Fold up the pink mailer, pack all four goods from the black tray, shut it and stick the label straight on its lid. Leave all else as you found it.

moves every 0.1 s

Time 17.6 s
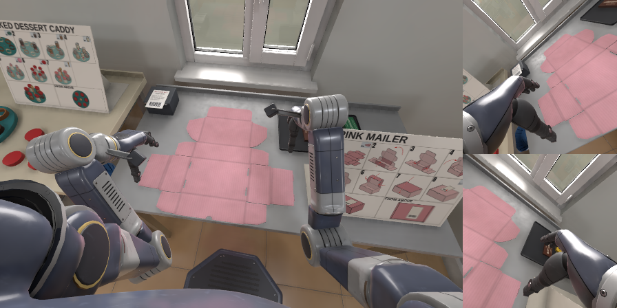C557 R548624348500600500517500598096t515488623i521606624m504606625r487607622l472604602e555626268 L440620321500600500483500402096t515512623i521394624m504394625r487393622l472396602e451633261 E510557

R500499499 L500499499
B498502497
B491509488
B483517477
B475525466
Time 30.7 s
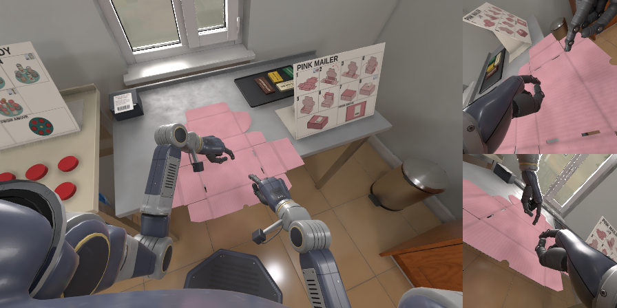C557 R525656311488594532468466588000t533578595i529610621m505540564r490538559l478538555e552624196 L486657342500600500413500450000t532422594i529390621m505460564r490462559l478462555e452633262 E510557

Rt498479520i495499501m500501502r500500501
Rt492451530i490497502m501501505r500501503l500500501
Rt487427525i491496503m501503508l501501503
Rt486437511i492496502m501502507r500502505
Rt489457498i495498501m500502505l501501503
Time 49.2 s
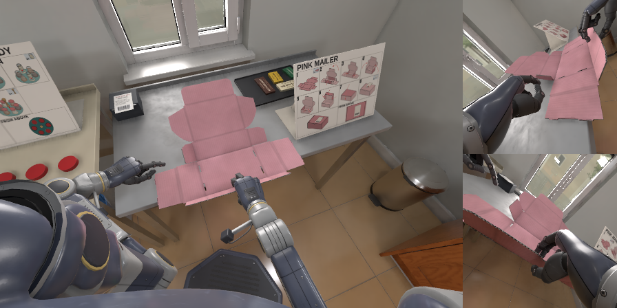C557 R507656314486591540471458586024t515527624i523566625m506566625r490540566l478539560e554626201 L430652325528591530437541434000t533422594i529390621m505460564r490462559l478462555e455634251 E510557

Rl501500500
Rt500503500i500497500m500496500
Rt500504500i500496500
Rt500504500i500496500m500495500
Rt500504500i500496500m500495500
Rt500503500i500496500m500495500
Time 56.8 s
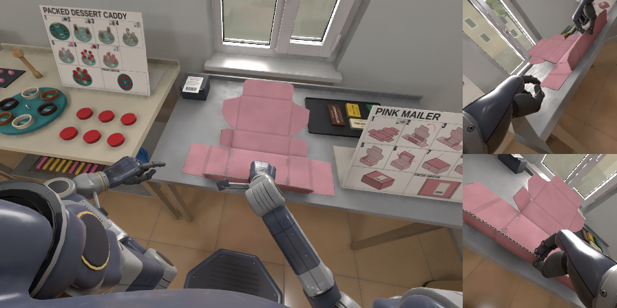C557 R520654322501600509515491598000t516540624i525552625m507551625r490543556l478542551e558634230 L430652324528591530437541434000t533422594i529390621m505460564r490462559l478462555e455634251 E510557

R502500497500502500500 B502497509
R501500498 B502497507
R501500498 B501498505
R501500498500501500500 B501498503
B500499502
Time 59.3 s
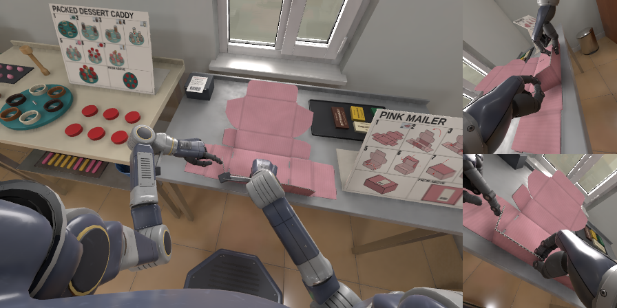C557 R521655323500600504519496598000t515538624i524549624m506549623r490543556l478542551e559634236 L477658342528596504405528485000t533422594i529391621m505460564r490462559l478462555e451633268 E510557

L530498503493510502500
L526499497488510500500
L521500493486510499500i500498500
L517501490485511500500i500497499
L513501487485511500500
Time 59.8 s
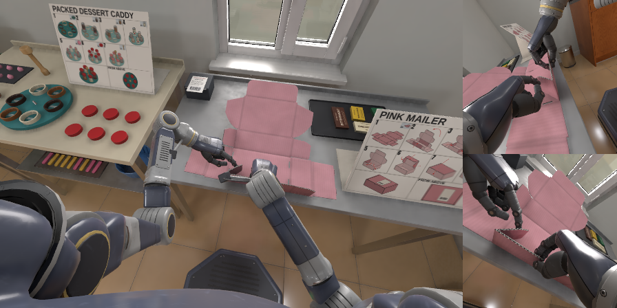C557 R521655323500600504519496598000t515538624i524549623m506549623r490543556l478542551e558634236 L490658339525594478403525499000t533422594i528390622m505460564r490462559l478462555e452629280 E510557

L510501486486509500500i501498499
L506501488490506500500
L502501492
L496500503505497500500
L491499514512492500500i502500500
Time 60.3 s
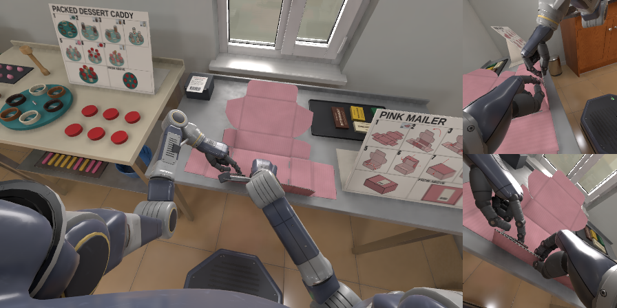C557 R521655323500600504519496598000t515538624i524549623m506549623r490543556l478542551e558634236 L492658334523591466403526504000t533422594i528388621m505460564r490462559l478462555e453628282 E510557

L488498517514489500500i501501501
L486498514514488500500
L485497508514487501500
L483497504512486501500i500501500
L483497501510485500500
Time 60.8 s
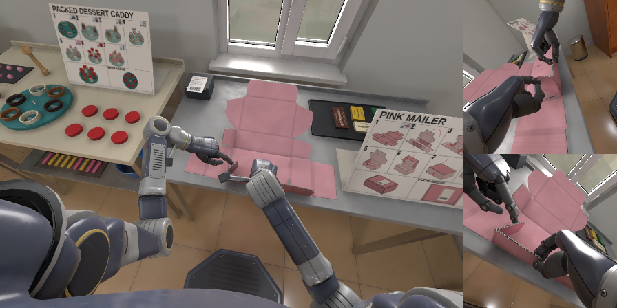C557 R521655324500600504519496598000t515538624i524549623m506549623r490543556l478542551e558634236 L484656341526596497404526487000t533422594i529390622m505460564r490462559l478462555e452632271 E510557

L483496498507485499500
L481495495503484497500
L481494493500484495500
L480492493495485494500
L479490494490487493500
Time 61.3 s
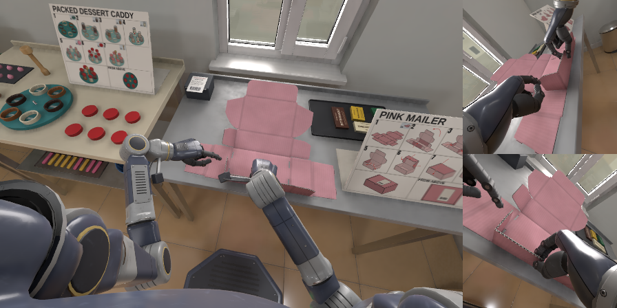C557 R521655324500600504519496598000t515538624i524549623m506549623r490543556l478542551e558634236 L473653338532594509414532460000t533422594i529390621m505460564r490462559l478462555e452634257 E510557

L479489496489488492500
L479488499489488491500
L480488505490488490500
L482490511490488490500
L483491516491488490500
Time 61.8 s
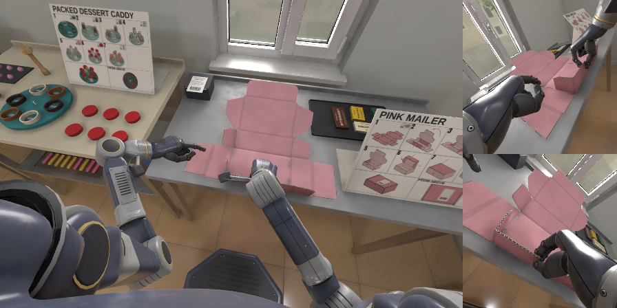C557 R521655324500600504519496598000t515538624i524549623m506549623r490543556l478542551e559634236 L463646338548588500433536435000t533422594i529390621m505460564r490462559l478462555e452634260 E510557

L484491518491488489500
L484491519492488489500
L484491520492488489500
L485491520492488489500
L486492518492488490500
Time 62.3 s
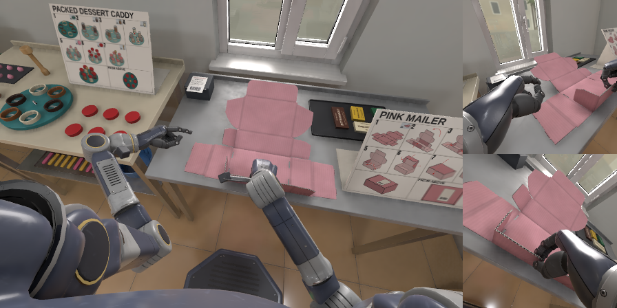C557 R521655324500600504519496598000t515538624i524549623m506549623r490543556l478542551e559634236 L454640348566575500459536417000t533422594i529390621m505460564r490462559l478462555e450632269 E510557

L491495511495493494500
hold
hold
hold
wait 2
L501501503
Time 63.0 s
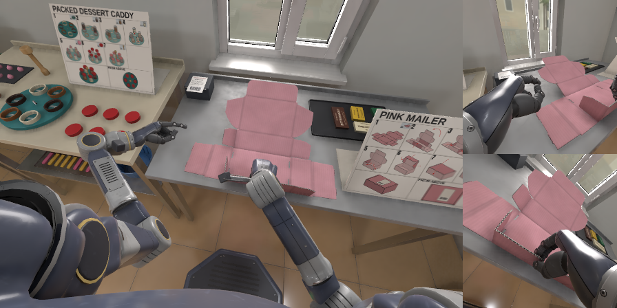C557 R521655324500600504519496598000t515538624i524549623m506549623r490543556l478542551e559634236 L452638351570572501466535413000t533422594i529390621m505460564r490462559l478462555e449632271 E510557

L501502504
hold
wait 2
Lt500502503i499501500m500500501
Lt498517517i498502501m500502515
Lt492550531i496503502m500487543r500500501l500500501
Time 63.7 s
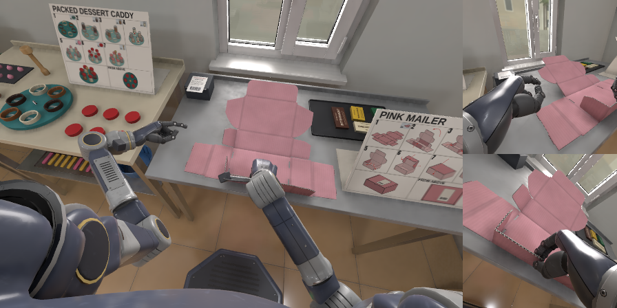C557 R521655324500600504519496598000t515538624i524549623m506549623r490543556l478542551e559634236 L452639352570572501466535413000t533426600i528391622m505461568r490462559l478462555e449632271 E510557

Lt488576526i496504503m500453557r500499503l501500502
Lt486570511i497503502m501442543r500498506l501499504
Lt489543498m501453517
Lt493519496m501475501
Lm500487499
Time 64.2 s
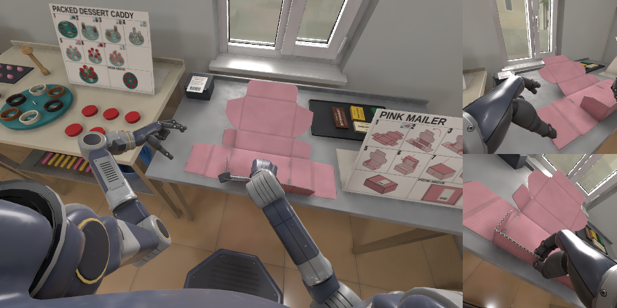C557 R521655324500600504519496598000t515538624i524549623m506549623r490543556l478542551e559634236 L452639352570572501466535413096t516509624i524394624m506401626r490461565l478462559e449632271 E510557

Lr500499501l500499501
R501513499 L500501503500498500500
R500504496496500500500 L498504514499493497500m500499500
R500492494494500500500 L496509524498489494500
R502480502494500501500 L498517521498490495500
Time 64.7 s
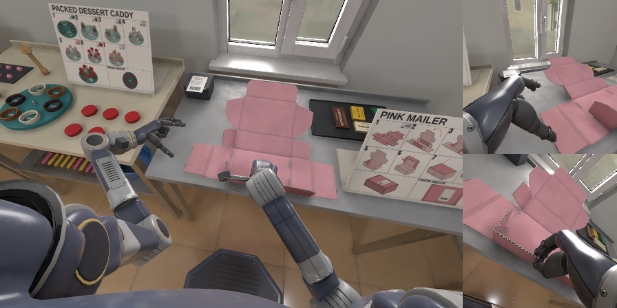C557 R521653321500600499520501598000t515538624i524550624m506550624r490543556l478542551e559634238 L451641357573569506476534409096t515512623i524395624m506394625r490460566l478461560e449632271 E510557

R503472510493500502500 L500525511499494497500
R503471515492500502500 L502531503
R504474516492500501500 L503531500
R503485510495500501500 L503520500
R501495503
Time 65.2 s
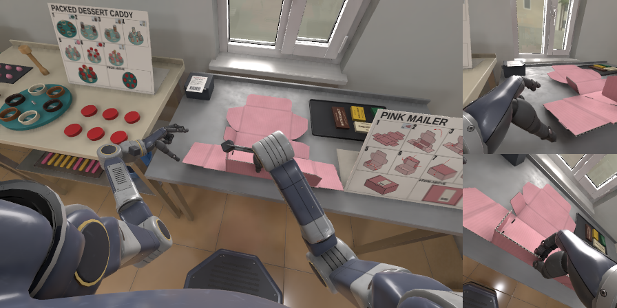C557 R523641327497599486520514597000t515538624i524550624m506550624r490543556l478542551e560630258 L451655360574566509481534408096t515512623i524395624m506394625r490460566l478461560e450632269 E510557

hold
hold
hold
hold
R501501500 L500499498
hold
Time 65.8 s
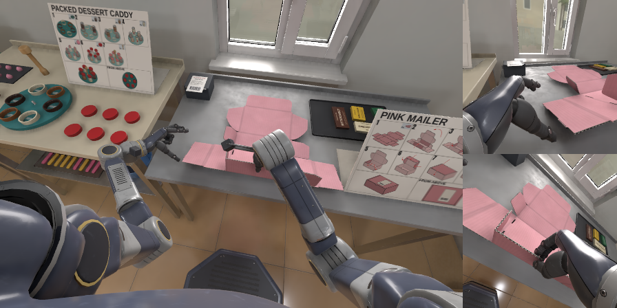C557 R523640328497599486519514597000t515538624i524550624m506550624r490543556l478542551e560630258 L451655360574567510481534408096t515512623i524395624m506394625r490460566l478461560e450632269 E510557

hold
L500499499
hold
hold
L510501498
L519502498
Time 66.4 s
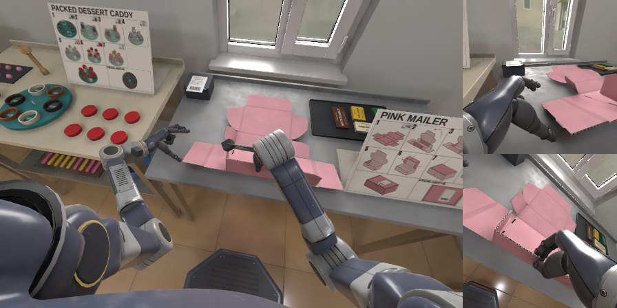C557 R523641328497599486519514597000t515538624i524550624m506550624r490543556l478542551e560630258 L454655360574567509481534408096t515512623i524395624m506394625r490460566l478461560e450632268 E510557

L522502496
R501501498 L521501495
R500508494502500499500 L514499497499501498500
R498515490505500499500 L508496499497503496500
R496519488506500499500 L506496499496503495500t504499501
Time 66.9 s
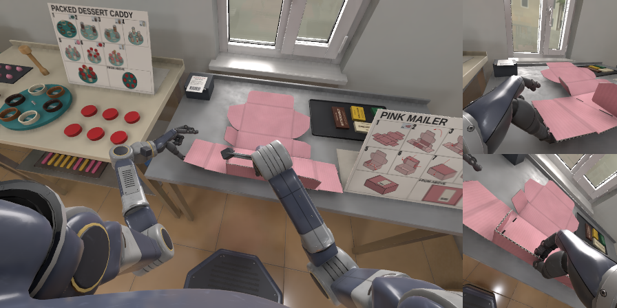C557 R523645325499600491520509598000t515538624i524550624m506550624r490543556l478542551e559631253 L461655359576564506480532408096t511513622i524395624m506394625r490460566l478461560e452633265 E510557

R496520487506500499500 L506496499496503495500t505499501
R496520488506499499500m498484490 L506496499496503495500t506499501
R497520489506500500500 L506496499496503495500t506499501
R497521491505500500500 L505496499496503495500
R498520494503499499500 L504496500496503496500t503498501
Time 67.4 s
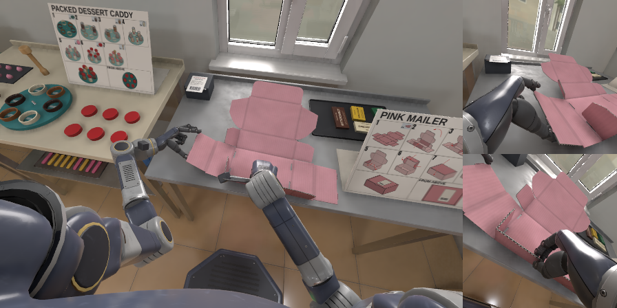C557 R521655321500600502520498598000t515538624i524550624m506549623r490543556l478542551e558634235 L464652359582557496477527407096t516513623i524395624m506394625r490460566l478461560e451632270 E510557

R501515501 L503497500497502497500
R502515507499500500500
R503515507
hold
Lt501500500
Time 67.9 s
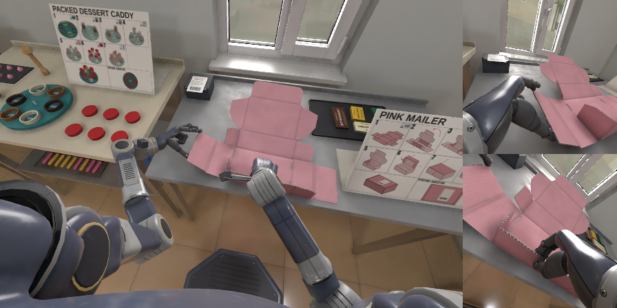C557 R522655325500600504519496598000t515537624i524549623m506548622r490543556l478542551e559634236 L465652359583555494476526407096t516512623i524395624m507393625r490460566l478461560e450632272 E510557

hold
L503501502499500501500m500501501
R500516498498501499500 L511504509495502503500
L521506516491505506500
R500516498498501500500 L526508520490506507500t502497501m499501500
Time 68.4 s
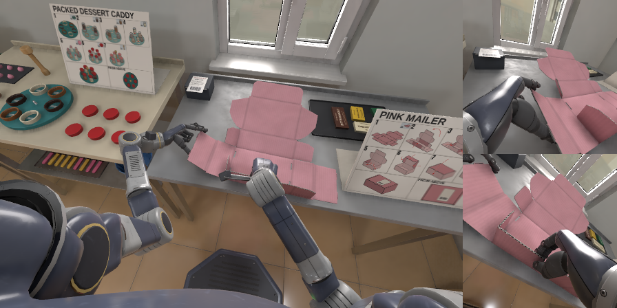C557 R522655325500600504521496598000t515537624i524549623m506548622r490543556l478542551e559634237 L471654363579559485470517406096t515513623i524395624m507394626r490460566l478461560e450631276 E510557

R500516498498502500500 L527508521489506508500t502497501m499501500
L525507521489506508500t502498501
R500516497498502499500 L525507520490506507500t503499501m500499500
L525507519490506507500t501499501
L525507518490506507500t500499500
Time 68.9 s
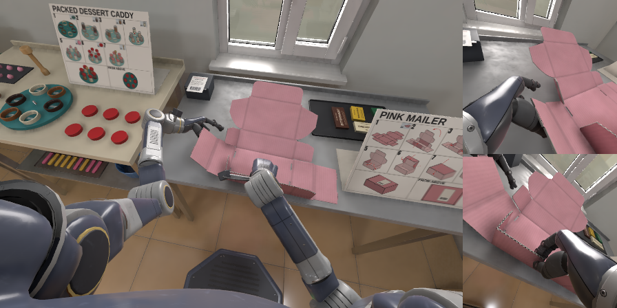C557 R522655324500600504523496597000t515537624i524549623m506549623r490543556l478542551e559634237 L484658373568563463457493410096t518511624i524395624m506394626r490460566l478461560e450623293 E510557

R500516497497501500500 L526505510491507506500t499500500
L528502501492508504500t498501500
L529499498492508502500
L527498497492507500500t499500500
L522496494493505497500
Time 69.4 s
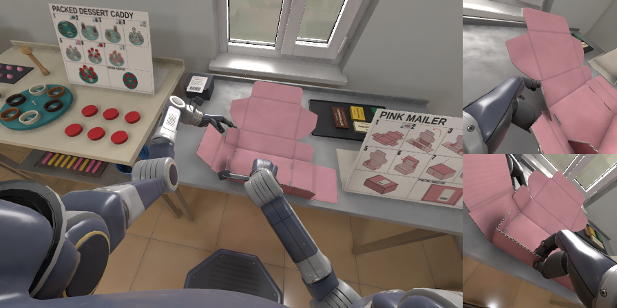C557 R522655324500600503524497597000t515537624i524549623m506549622r490543556l478542551e558634237 L498658372559558444445478420096t513513623i523395624m506394626r490460566l478461560e453613305 E510557

L517494491496502494500t502499500
L510492488499498490500
L503491485502494487500t504499501
L501492482502493487500t503499501
L500493479501492489500t504499500
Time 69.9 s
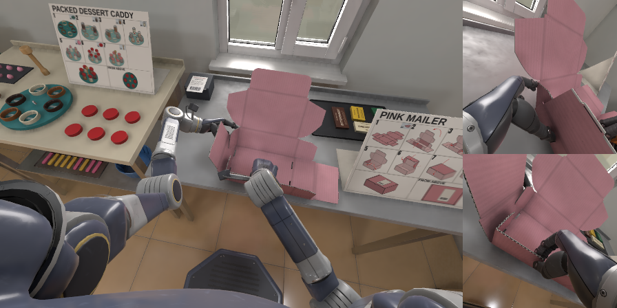C557 R522655324500600503524497597000t515537624i524549623m506549622r490543556l478542551e559634237 L501653366573545449448489416096t513512623i523393624m506394626r490460566l478461560e456620296 E510557

R500515498 L498496475498492495500t504499500
L498498474495493501500t505499500
L499496484490496505500i501502501
L501494495485500508500t504500500
L502493502483501509500i500503501
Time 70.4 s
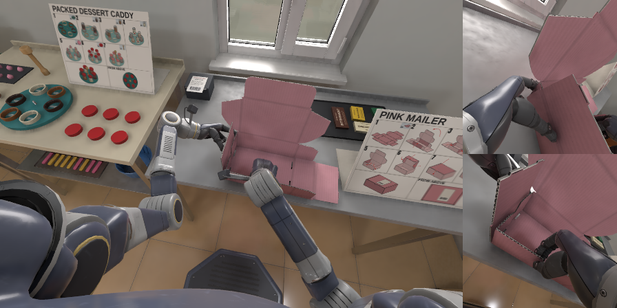C557 R522655324500600503524497597000t515537624i524549623m506549622r490543556l478542551e559634237 L501650358574541447456471415096t516512622i524392624m506393626r490460566l478461560e457626286 E510557

L502493503483500508500
L503493502485497507500t502500501i500503501
L504494500489493506500t501500501m500502500
L506498497496488503500
L506502494502484500500m500504500
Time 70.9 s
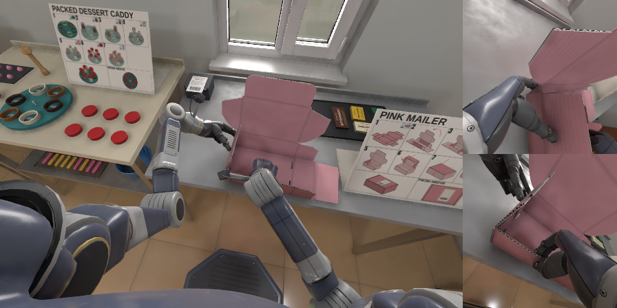C557 R522655324500600503524497597000t515537624i524549623m506549622r490543556l478542551e559634237 L503648359578538451471452417096t515514623i524395624m507392625r490460566l478461560e458626287 E510557

L505504492508485497500i499501500
L505506491512488496500t502498500
L504509491515492496500t500497500m499503500
L503510492517495497500t499496500
L504510494511498499500t494496501
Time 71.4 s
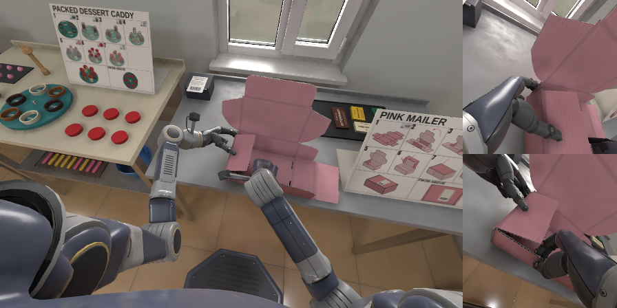C557 R522655324500600503524497597000t515537624i524549623m506549622r490543556l478542551e559634237 L504649357588540473482474405096t528514621i523394624m506394625r490460566l478461560e457632270 E510557

Lt488496502i500502501
Lm500502501
Lt488496502i500502501
L504506495t490497502
Lt492497502i501504501m501501501
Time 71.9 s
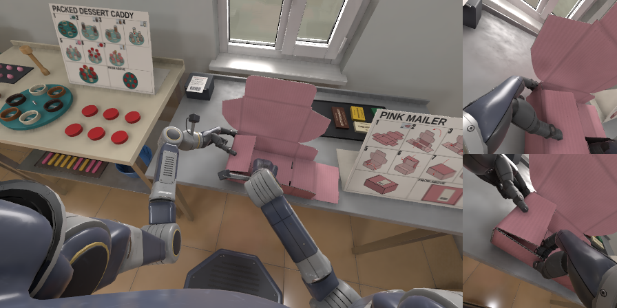C557 R522655324500600503524497597000t515537624i524549623m506548622r490543556l478542551e559634237 L504650357588540473483475405096t528513622i523392624m506394625r490460566l478461560e457632269 E510557

Lt489489504m501503501
L505507497t489473505i500512503m500511501r500500498l501500498
L505507498500501502500t490457504i499519505m500520501r500500497
L505507499t491452502i499521505m500522500r500500497l501500497
L505507499500501501500t492456500i499522505m500522500r500500497
